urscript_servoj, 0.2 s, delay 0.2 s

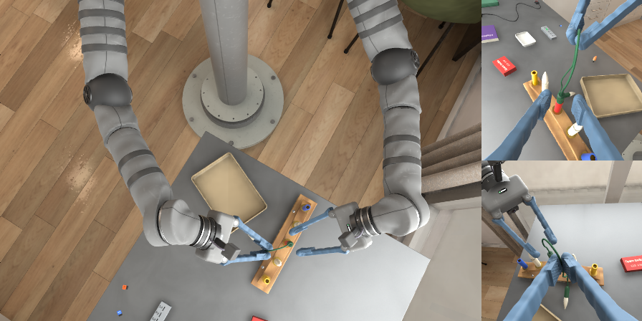R joints 64 6 -43 55 -126 77 -64, 738 72 995, 27 74 -61, 94 -34 0, 1. L joints 59 27 -40 53 -111 89 -93, 724 163 939, 21 -76 -61, -96 -27 0, 34. Camera 695 30 1826, -20 0 -98, 5 100 -1
servoj([1.1238, 0.1124, -0.7421, 0.9677, -2.1981, 1.3468, -1.1183]) # right
rq_move(253) # right
servoj([1.0354, 0.4772, -0.6946, 0.9318, -1.9441, 1.5588, -1.6276]) # left
rq_move(184) # left

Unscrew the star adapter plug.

servoj([1.2333, 0.0850, -0.7594, 0.8302, -2.1250, 1.4339, -1.2628]) # right
rq_move(255) # right
servoj([1.0284, 0.4329, -0.7017, 0.8978, -1.9493, 1.5148, -1.6224]) # left
